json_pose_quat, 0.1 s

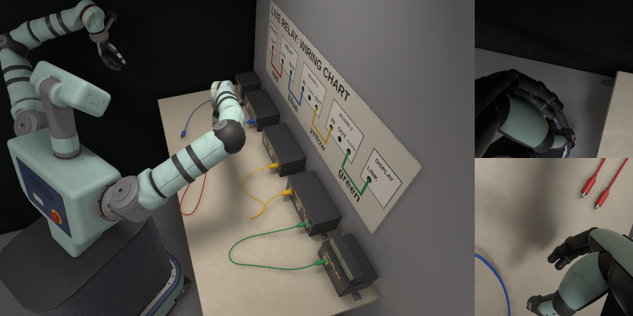R 643 -114 103, 71 36 -61, -68 9 -73, 46, tips 12 10 104, 18 68 105, 4 69 105. L 503 271 271, 27 -59 -76, 28 -71 65, 24, tips 13 -21 105, 18 -58 105, 3 -58 106. Base. Camera -56 -716 926, 51 39 -76, 60 -80 -1
{"right": {"position": [0.643, -0.114, 0.103], "rotation": [0.414, -0.657, 0.612, -0.152], "gripper": 0.046, "thumb": [0.012, 0.010, 0.104], "index": [0.018, 0.068, 0.105], "middle": [0.004, 0.069, 0.105]}, "left": {"position": [0.503, 0.271, 0.271], "rotation": [0.337, 0.921, 0.179, 0.079], "gripper": 0.024, "thumb": [0.013, -0.021, 0.105], "index": [0.018, -0.058, 0.105], "middle": [0.003, -0.058, 0.106]}, "base": [0.000, 0.000, 0.000]}

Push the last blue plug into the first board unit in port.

{"right": {"position": [0.633, -0.100, 0.104], "rotation": [0.371, -0.628, 0.670, -0.137], "middle": [0.003, 0.069, 0.105]}, "left": {"position": [0.502, 0.271, 0.271], "middle": [0.003, -0.058, 0.105]}}
